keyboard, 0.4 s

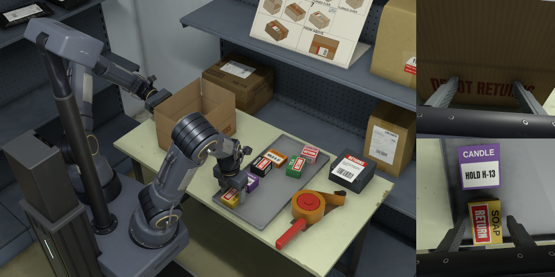R 22 1179 1060, 7 99 8, 76 0 -65, 69. L -192 1141 1463, 74 24 -63, -65 1 -76, 90. Base. Camera 1218, -3 66 75, 100 5 0

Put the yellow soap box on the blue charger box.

R> a1 f10 x23
